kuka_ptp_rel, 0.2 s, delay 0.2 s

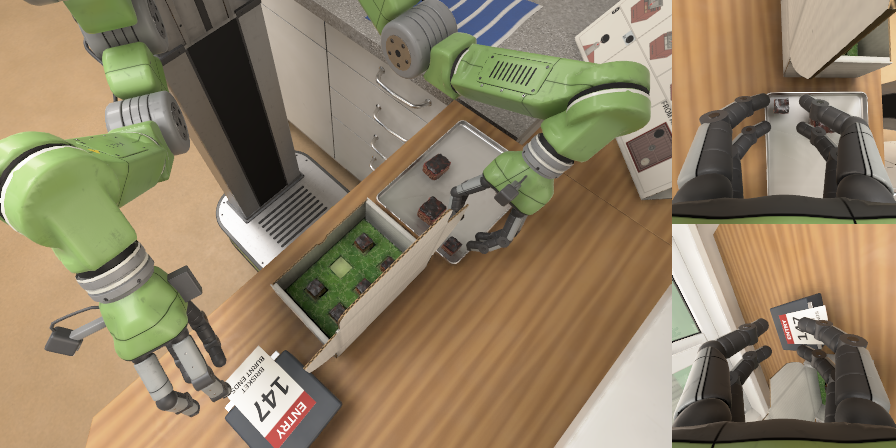R joints 28 -23 80 81 144 125 -53, 520 -394 188, 59 -16 -79, -76 21 -61, 32, tips 18 -24 146, 18 24 147, -18 24 147, -18 -24 147. L joints -5 41 8 66 146 157 131, 601 25 73, -13 -50 -86, -99 6 12, 32, tips 18 24 147, 18 -24 147, -18 -24 147, -18 24 146. Torso joints 726. Base. Camera 653 -288 652, -33 26 -91, 69 72 -4

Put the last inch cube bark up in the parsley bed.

R: PTP_REL {A1 0.05, A2 0.04, A3 -0.03, A4 -0.04, A5 0.05, A6 -0.02, A7 -0.01}
R: GRIP(32.1)
L: PTP_REL {A1 -0.03, A2 0.01, A3 0.01, A4 -0.03, A5 0.02, A6 -0.04, A7 0.06}
L: GRIP(31.9)
